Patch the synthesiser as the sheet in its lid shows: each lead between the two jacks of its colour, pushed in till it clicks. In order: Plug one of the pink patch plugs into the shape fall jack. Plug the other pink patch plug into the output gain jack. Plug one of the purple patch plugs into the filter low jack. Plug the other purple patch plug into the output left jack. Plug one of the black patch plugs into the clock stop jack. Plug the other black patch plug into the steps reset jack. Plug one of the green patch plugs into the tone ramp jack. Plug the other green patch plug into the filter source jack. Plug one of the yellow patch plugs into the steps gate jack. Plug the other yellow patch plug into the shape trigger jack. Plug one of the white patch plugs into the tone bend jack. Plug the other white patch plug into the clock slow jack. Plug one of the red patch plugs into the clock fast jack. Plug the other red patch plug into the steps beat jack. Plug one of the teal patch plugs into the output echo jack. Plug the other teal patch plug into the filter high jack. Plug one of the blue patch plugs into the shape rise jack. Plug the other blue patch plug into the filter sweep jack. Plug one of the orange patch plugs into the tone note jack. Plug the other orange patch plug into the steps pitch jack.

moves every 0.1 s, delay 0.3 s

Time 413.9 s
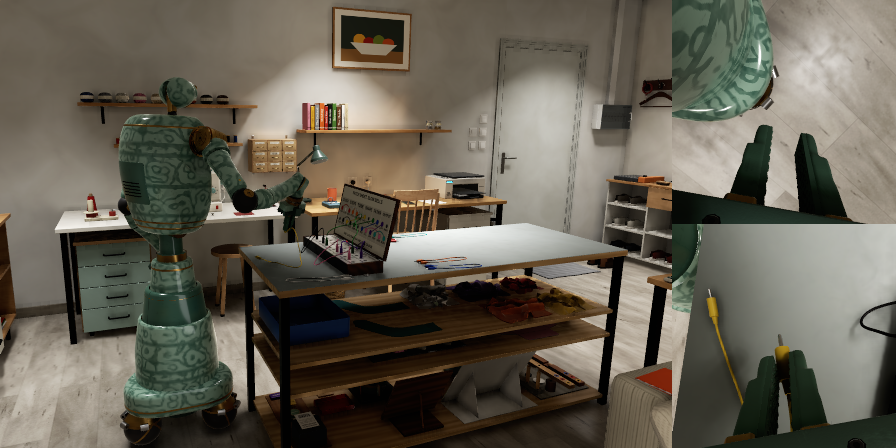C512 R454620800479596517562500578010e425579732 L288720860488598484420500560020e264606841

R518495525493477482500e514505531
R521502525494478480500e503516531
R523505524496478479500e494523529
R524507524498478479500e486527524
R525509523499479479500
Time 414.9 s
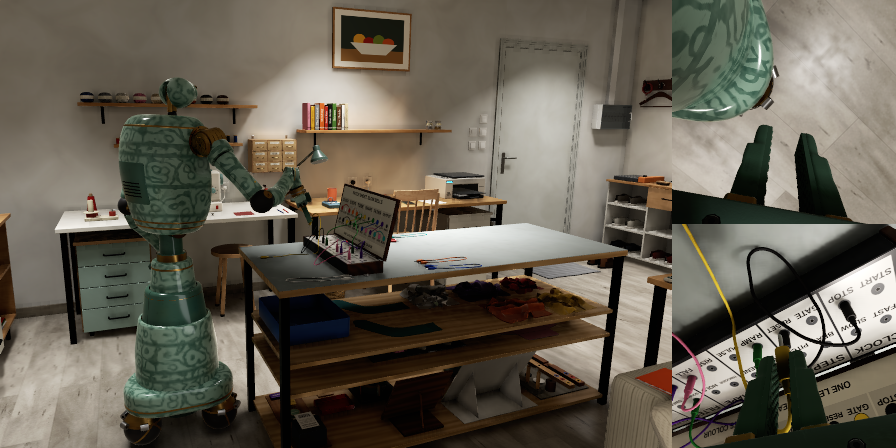C512 R477620826545589508483500599010e430587755 L288720860488598484420500560020e264606841

R507526506503492493500
R502516502502496497500
hold
hold
hold
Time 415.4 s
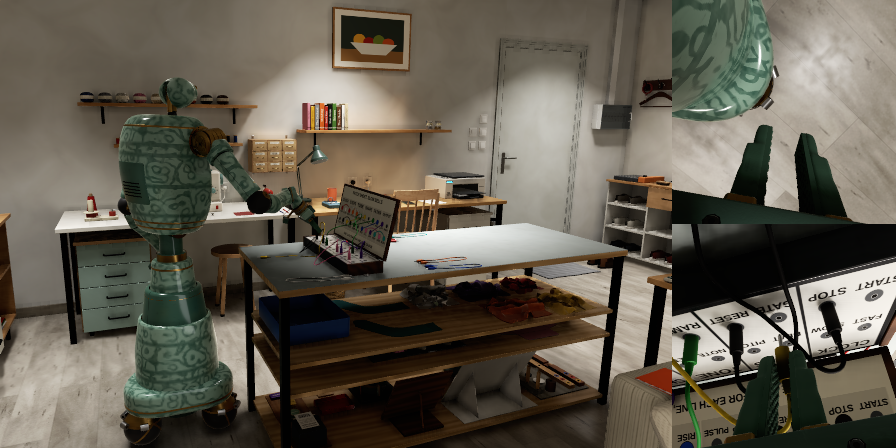C512 R485633833560576525461500592010e429587751 L288720860488598484420500560020e264606841

R499501500
R500503500
R500505500
R500505500
R500504500
R500504500
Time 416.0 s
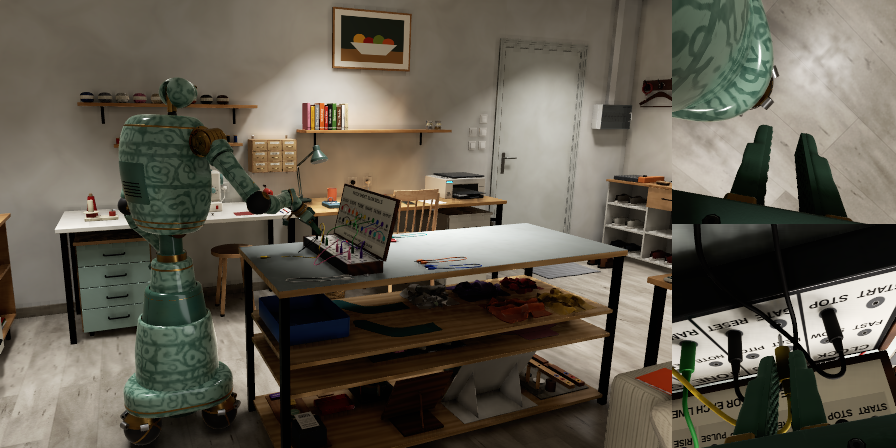C512 R485634833560576525461500592010e428587751 L288720860488598484420500560020e264606841

R500505500
R500505500
R500505500
R499506500
R499507500
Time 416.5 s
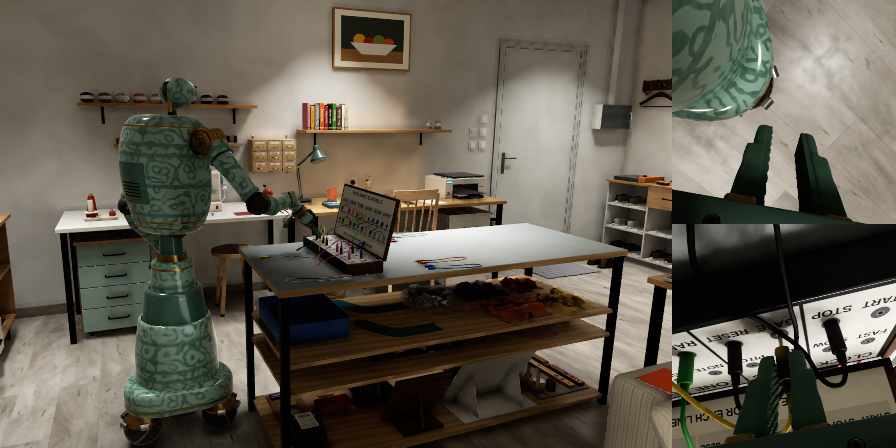C512 R485637833560576526461499592010e428588751 L288720860488598484420500560020e264606841

R500508499
R499508499
R499509499
R500511500
R500513500
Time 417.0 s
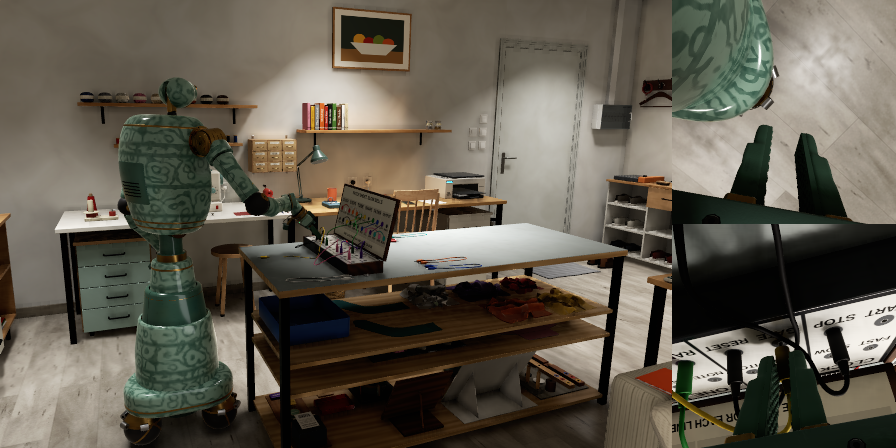C512 R485638833561575526461499592010e427588751 L288720860488598484420500560020e264606841

R499512499e501500503
R499513499e501500503
R499515499e500502503
R501501500499500502500
R500501500
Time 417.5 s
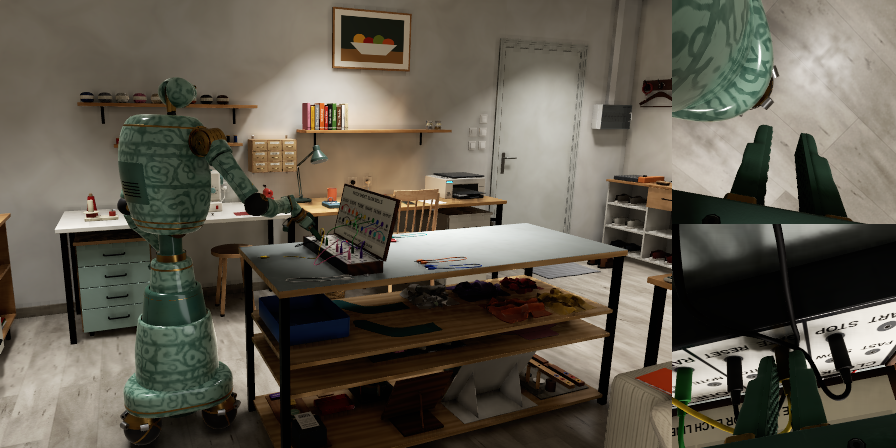C512 R485640833562574526461499592010e427588752 L288720860488598484420500560020e264606842

R500501500
hold
hold
hold
R500500500500500500500
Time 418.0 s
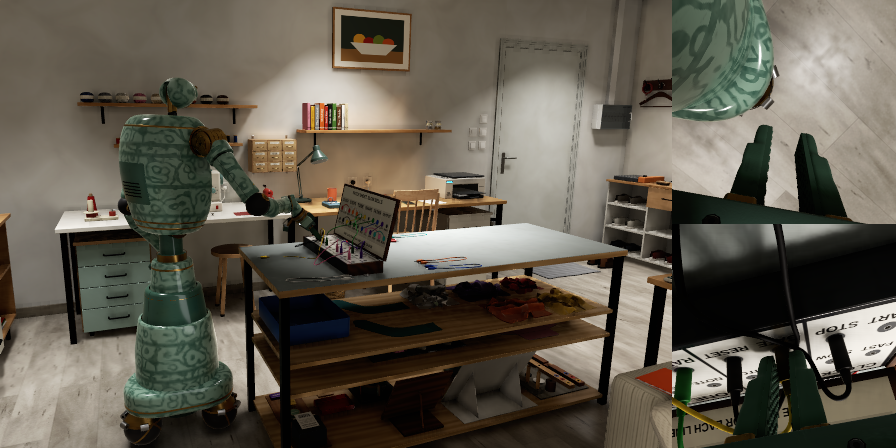C512 R485640833561575526461499592010e427589752 L288720860488598484420500560020e264606841

hold
hold
hold
R501500500500500500510
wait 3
R498498499500500500503
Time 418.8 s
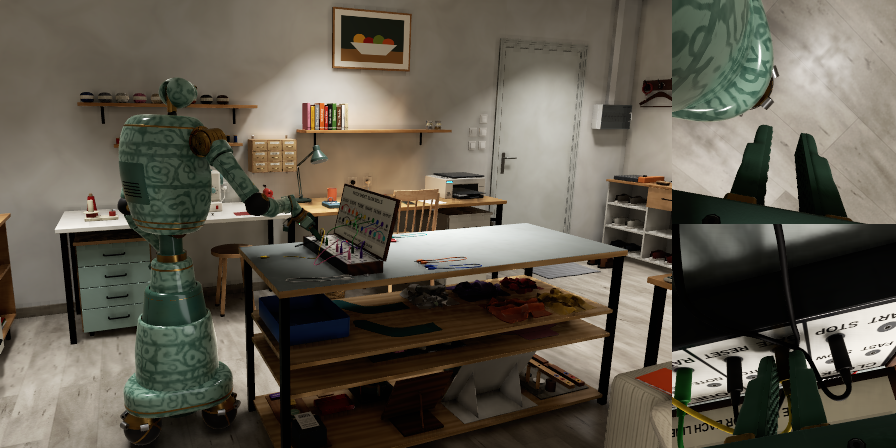C512 R485640833561575526461499592020e427588752 L288720860488598484420500560020e264606841

R491491496499500501500
R484482493498501503500
R477471489497503507500
R474467485495505512500
R480474485493508520500e510494506
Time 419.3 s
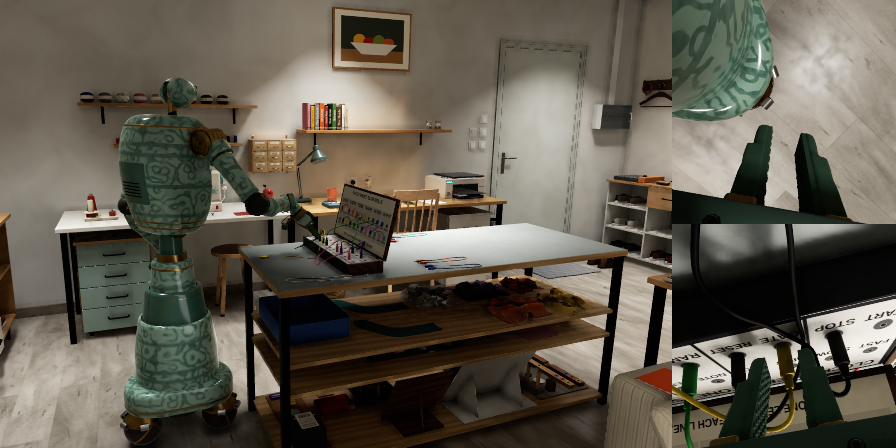C512 R481636832559577525462500592023e427588749 L288720860488598484420500560020e264606841

R487483486491509526500
R489489487491508528500
R486493486492506529500
R481497483492503530500
R476501481492500531500
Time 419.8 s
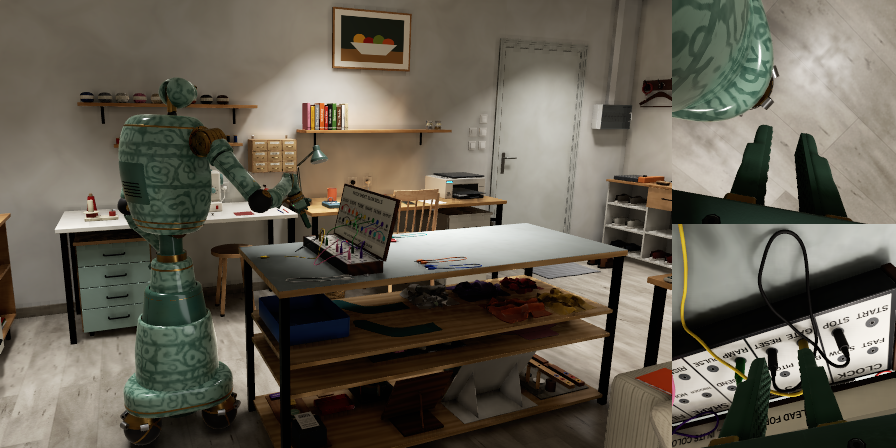C512 R471624824528596507474500597023e432584752 L288720860488598484420500560020e264606841

R472507479493498531500
R470512478493498530500
R469517477492499530500
R469519477492501530500
R469521477493502530500
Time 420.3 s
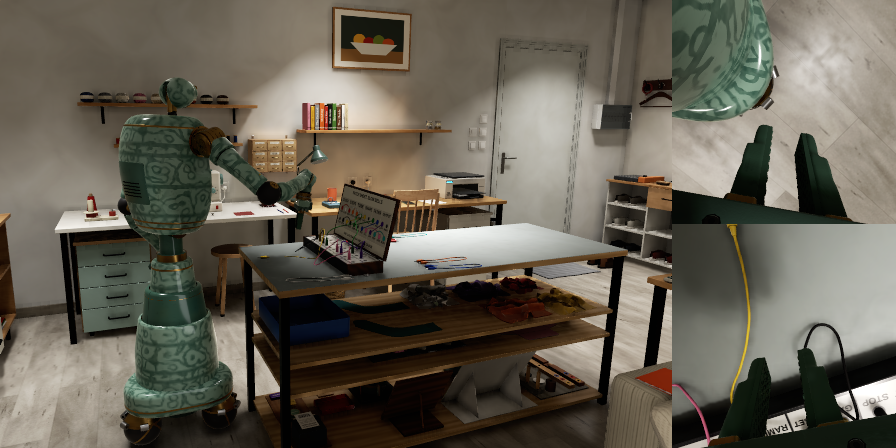C512 R458627813474596492473500596023e439577753 L288720860488598484420500560020e264606841

R471521478493503528500
R476518483494503522500
R483512488496502515500
R491506493498501508500
hold
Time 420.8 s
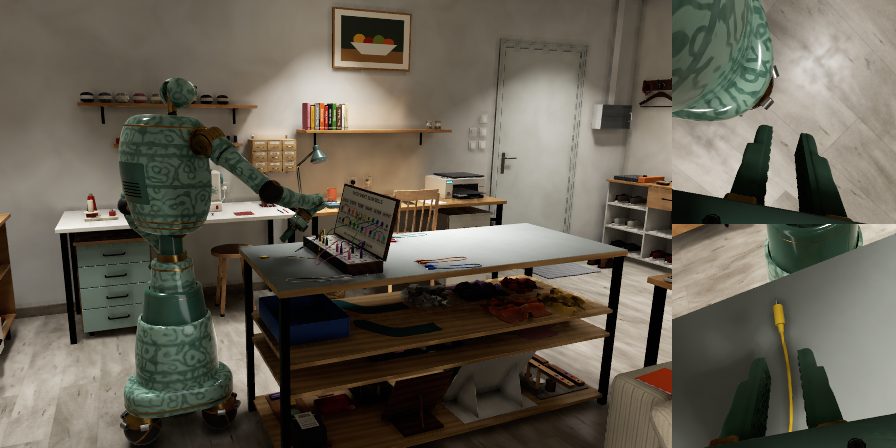C512 R442638802429568482476500597023e439578757 L288720860488598484420500560020e264606841

hold
hold
R493503500
R483509498
R475514496
R472517496500501500500
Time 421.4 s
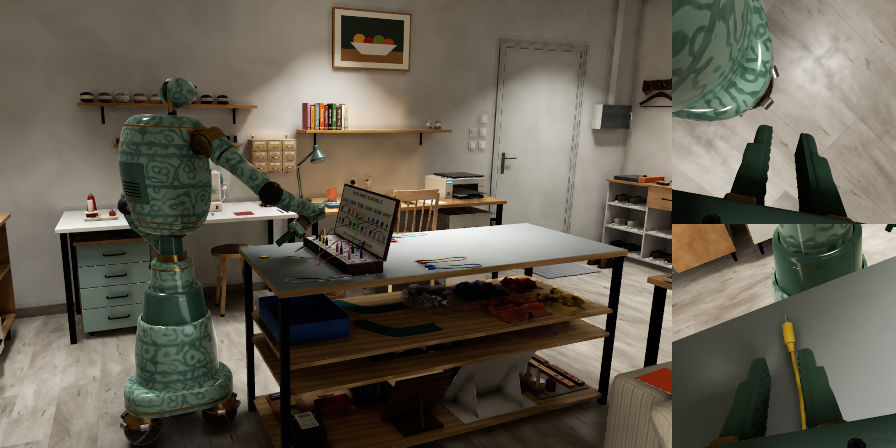C512 R440640800424563482477501597023e439579757 L288720860488598484420500560020e264606841

R477519497
R485520497
R492517498
R496512499500500500477
R498507500
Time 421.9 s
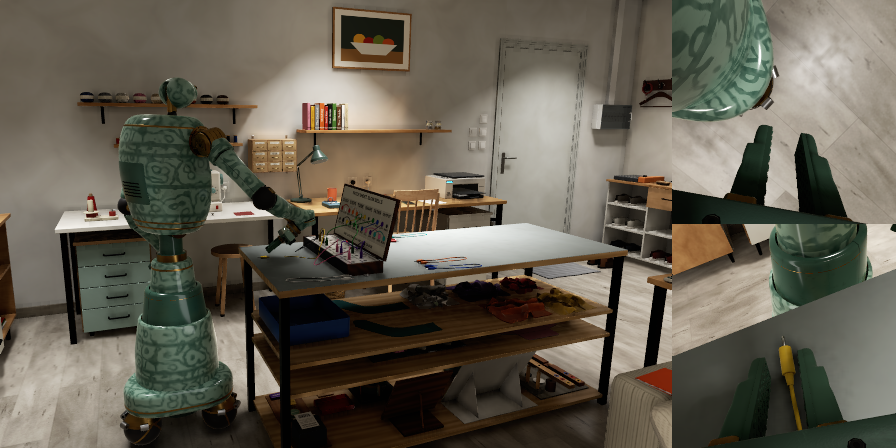C512 R428648798424563482478501597023e432585753 L288720860488598484420500560020e264606841

R499503500
R499502500
R499501499
R499500499
hold
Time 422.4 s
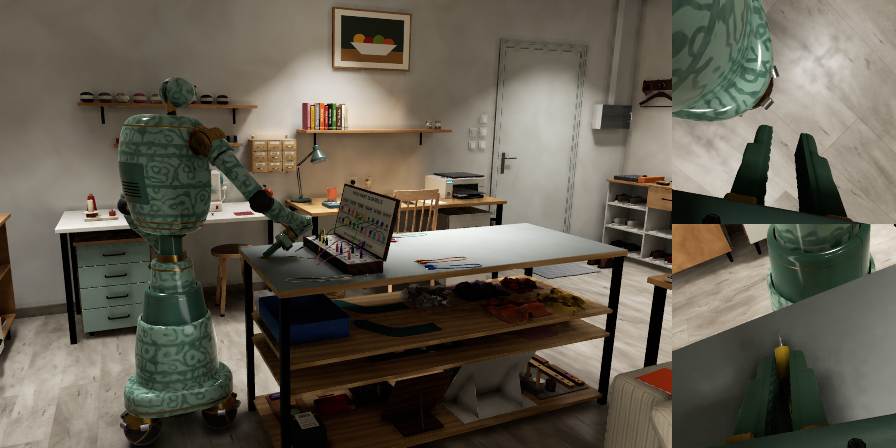C512 R426652798424563482478501597010e431586754 L288720860488598484420500560020e264606841

hold
hold
R502490501501500499500
R506479502501499497500
R519470506502497491500
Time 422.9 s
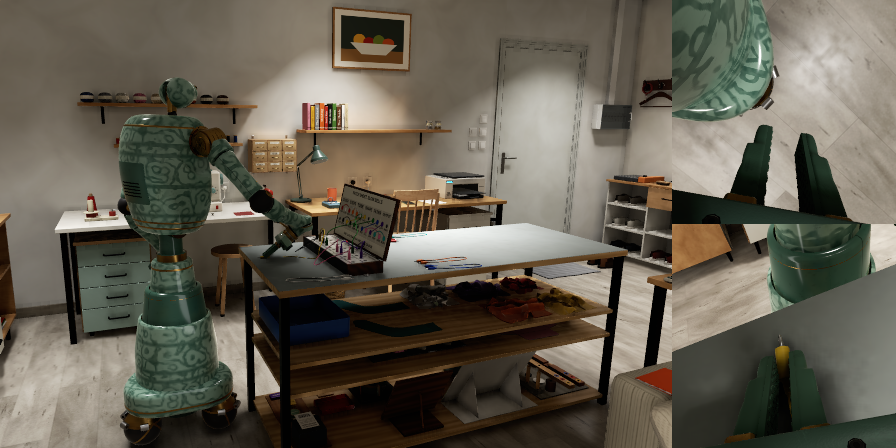C512 R426652797424563482478501598010e431586754 L288720860488598484420500560020e264606841

R532465511504495485500
R544465515506493480500e515481498
R550469517507492477500
R552472515508492475500
R553472512509492475500
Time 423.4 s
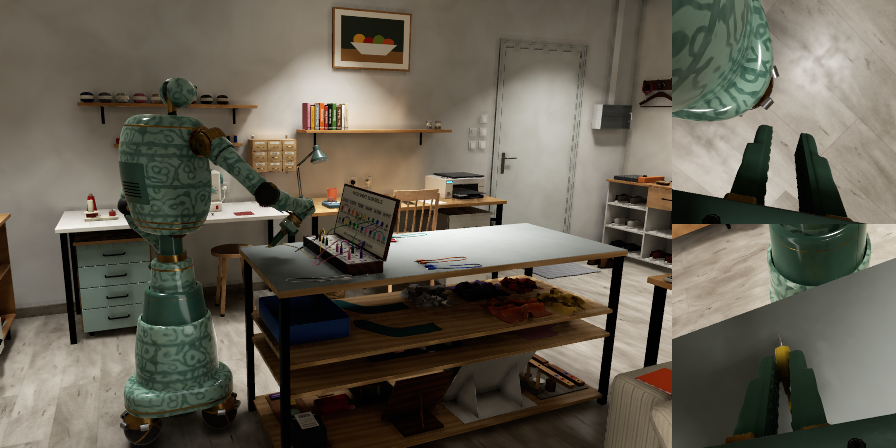C512 R439637802441579482471500596010e438576750 L288720860488598484420500560020e264606841

R552471507510492475500e502493493
R552470501511492475500e498496488
R551471494511493475500e494498482
R551475490512494475500e489503481
R552485489513497475500e482513484
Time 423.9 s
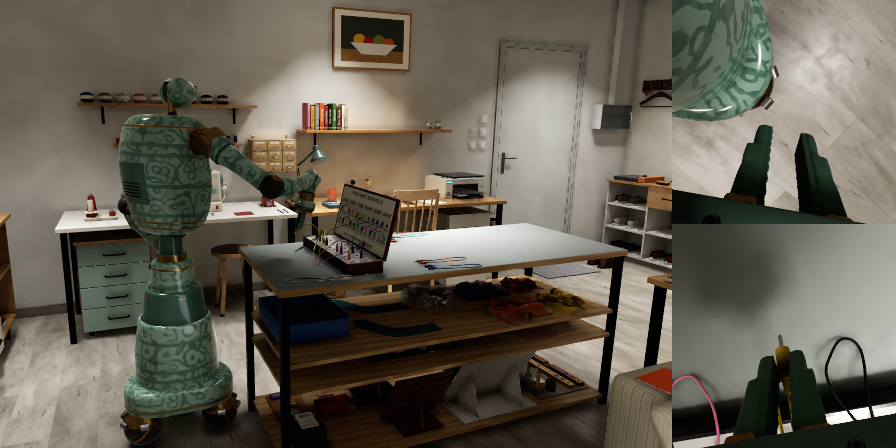C512 R468620808486599494457500590010e441571747 L288720860488598484420500560020e264606841

R552496489513500475500e476523490
R552510489512503474500
R550522489511506475500
R544533490509507478500
R535540492507506481500
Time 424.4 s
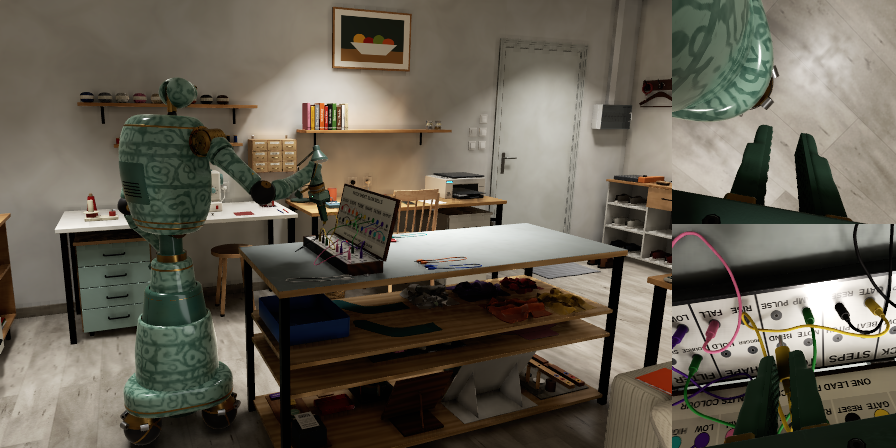C512 R497614803532593518453499588010e432579741 L288720860488598484420500560020e264606841

R520536496505503487500
R507528498
R500517499
hold
R499502500500501500500
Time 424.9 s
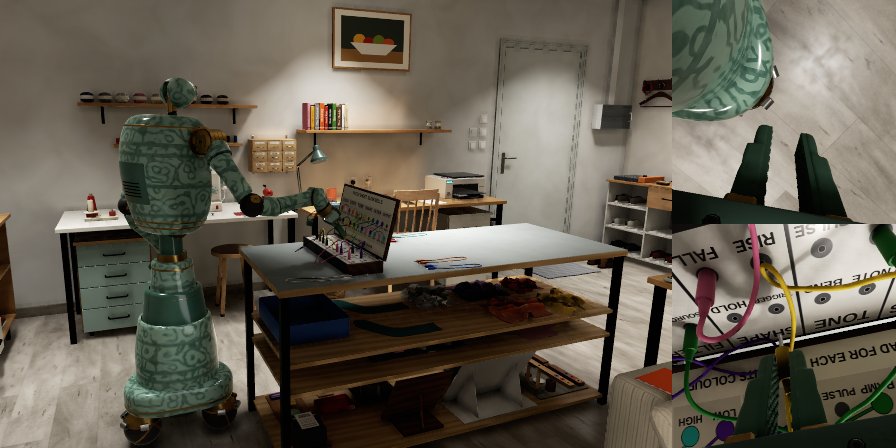C512 R513631800557578524460500592010e423589744 L288720860488598484420500560020e264606841

hold
R499500500
R499500500
R499502501
R499504501
R499505501
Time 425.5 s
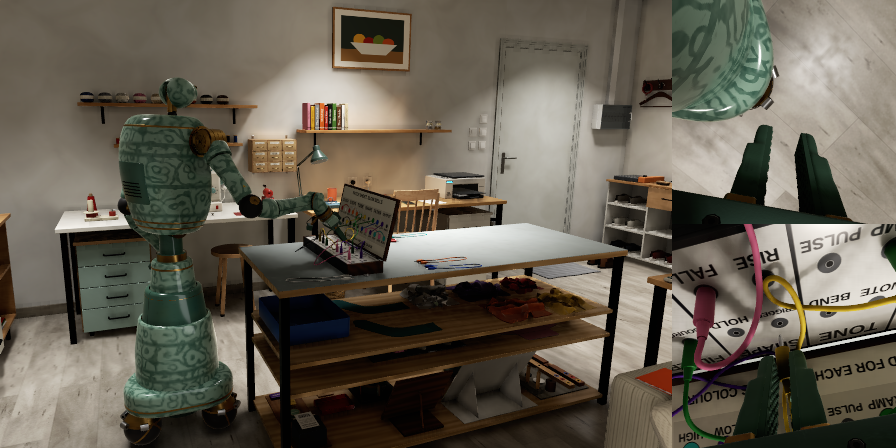C512 R513633800557578524461500592010e422589744 L288720860488598484420500560020e264606841

R499505501
R499504500
R499504499
R500505499
R500505500
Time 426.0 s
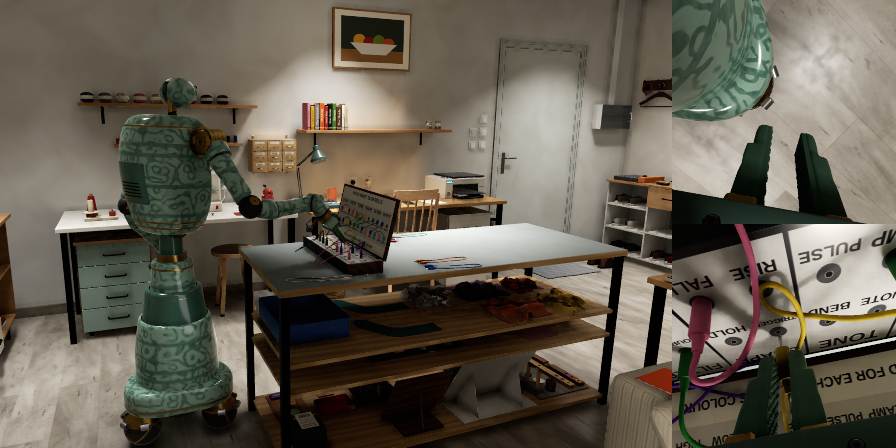C512 R512635800557578524461500592010e421590745 L288720860488598484420500560020e264606841

R500505500
R499506500
R500507500
R500507500
R499508500
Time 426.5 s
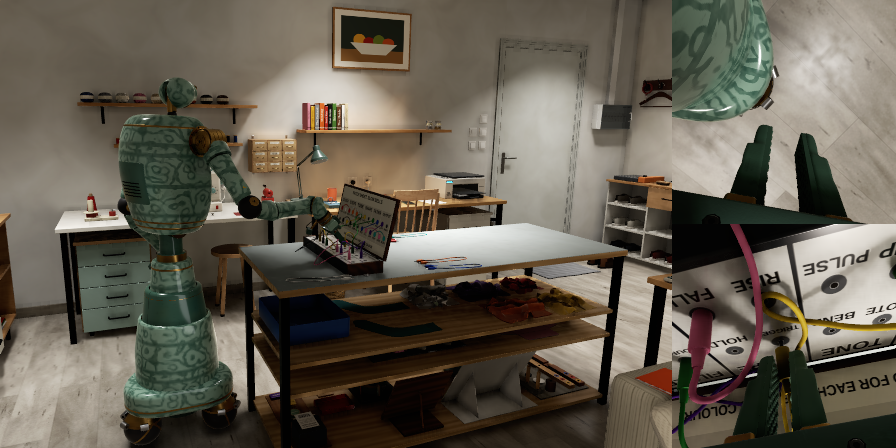C512 R512638800558578524461500592010e421591746 L288720860488598484420500560020e264606841

R499510500
R499511500
R499510500
R499513500
R499515500
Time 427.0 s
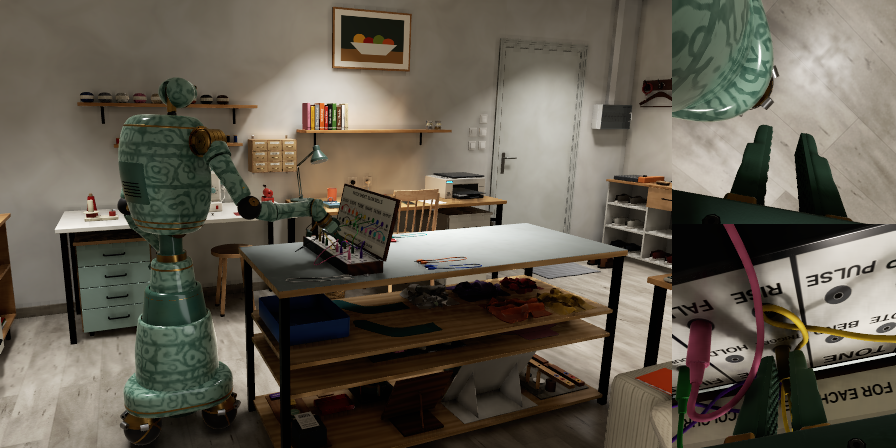C512 R513639800559577524461500592010e421591746 L288720860488598484420500560020e264606841

R499517500
R499518500
R499517500499499503500
R501501500500500501500
R500501500499500502500
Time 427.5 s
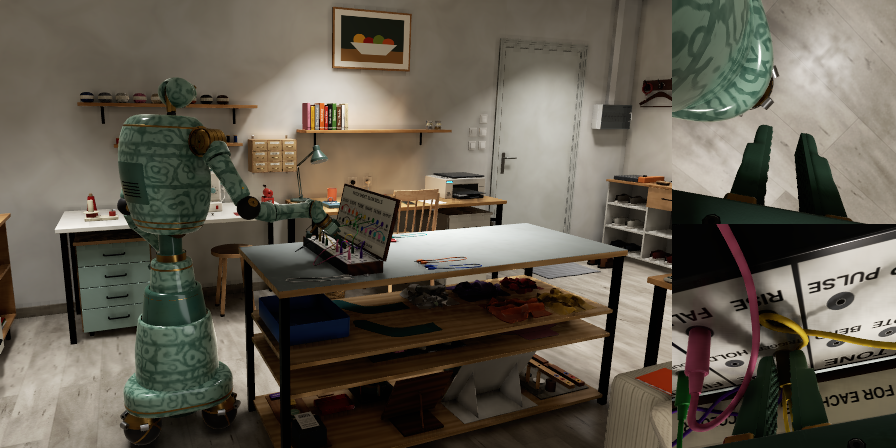C512 R513641800560576525462500592011e420592747 L288720860488598484420500560020e264606841

hold
hold
hold
hold
R500500500
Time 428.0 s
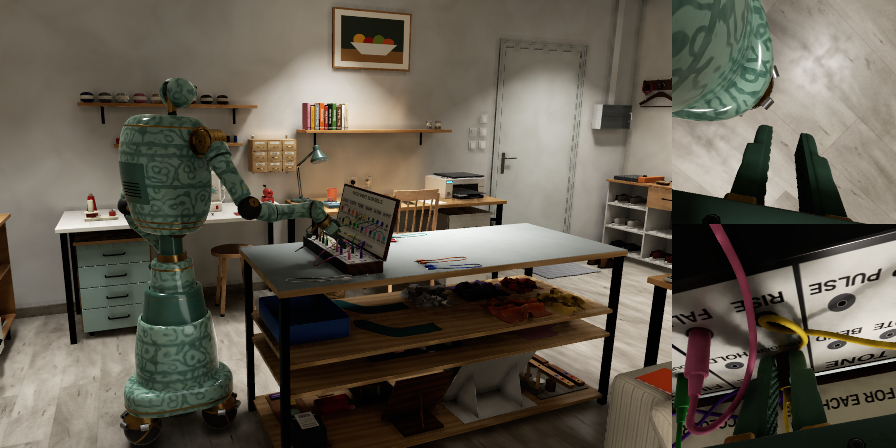C512 R513641800559577524461500592010e420591746 L288720860488598484420500560020e264606841

hold
hold
hold
R500500500500500500510
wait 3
R499500500500500500503
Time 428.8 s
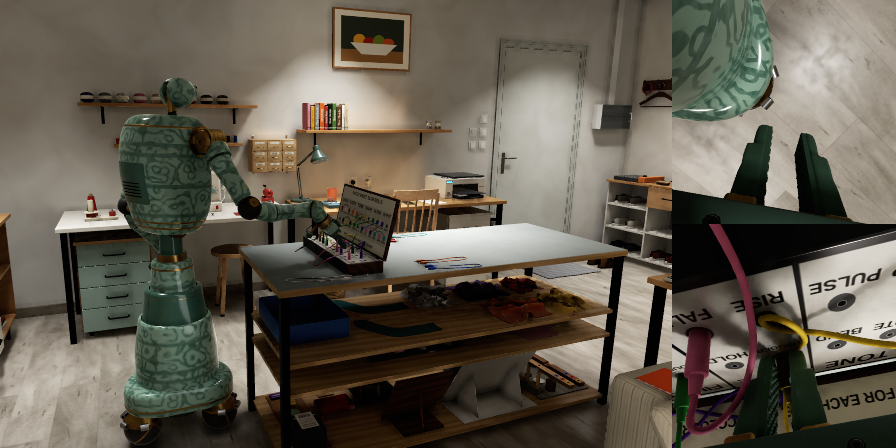C512 R513641800559577524461500592020e421591746 L288720860488598484420500560020e264606841

R494493498500500501500
R487484495500500502500
R479471488499502502500
R474463481499505503500
R480465471498512508500
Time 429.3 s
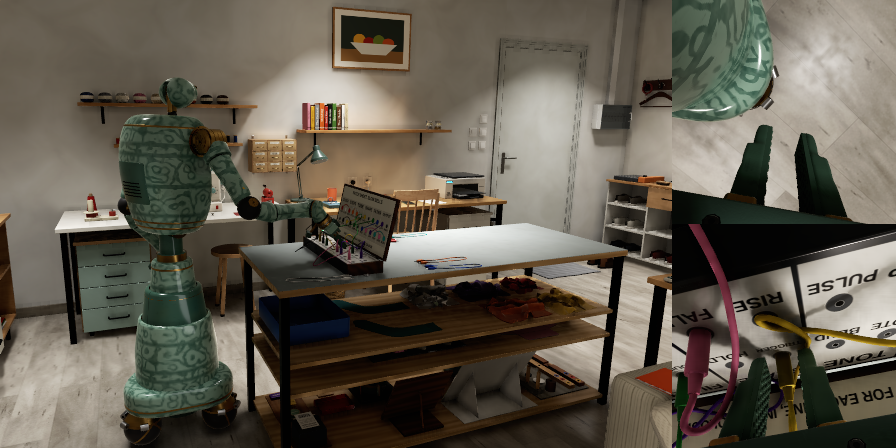C512 R511639800558578524461500592023e419591743 L288720860488598484420500560020e264606841

R490474463497520513500
R498482460497524516500
R501485459498524517500
R503487459499524517500
R503490461500525516500
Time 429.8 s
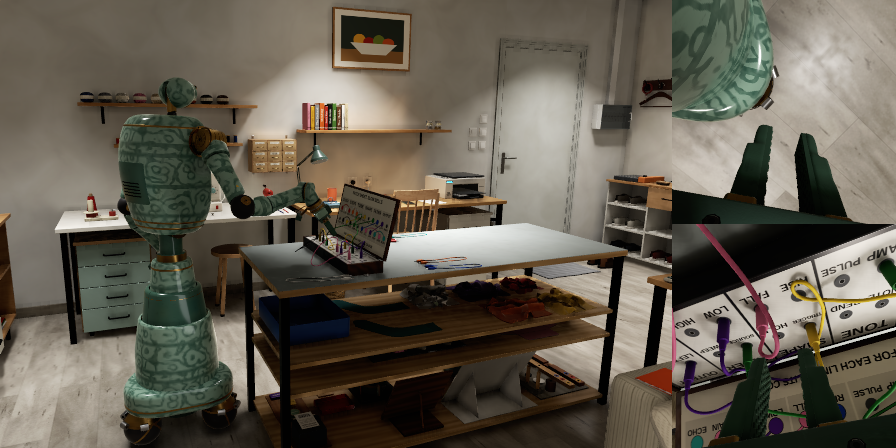C512 R501623785550586510483499598023e418587736 L288720860488598484420500560020e264606841

R503491463502526515500
R503493464504526515500
R501495467505525514500
R500497469505525512500
R499499472506526511500
